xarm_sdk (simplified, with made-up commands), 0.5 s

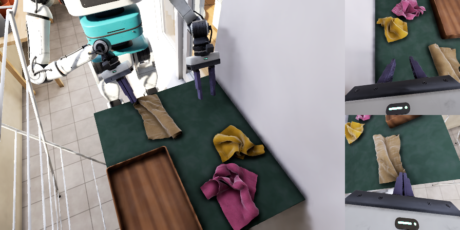R 405 -31 39, 54 19 -82, -24 -90 -37, 2. L 559 260 102, 53 -7 -84, 2 -100 9, 50. Base. Camera 1050 -75 784, -54 19 -82, 38 92 -3
right.set_servo_cartesian([404.8, -30.8, 39.1, -155.9, -26.0, -25.7])
right.set_gripper_position(11)
left.set_servo_cartesian([558.7, 260.4, 102.2, 173.9, -32.1, 4.2])
left.set_gripper_position(332)
base.move(0.0, 0.0, 0.0)

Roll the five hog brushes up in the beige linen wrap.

right.set_servo_cartesian([403.8, -36.6, 31.2, -153.1, -25.3, -29.0])
right.set_gripper_position(18)
left.set_servo_cartesian([558.4, 260.6, 102.3, 173.9, -32.1, 4.2])
base.move(-0.1, 0.0, 0.0)
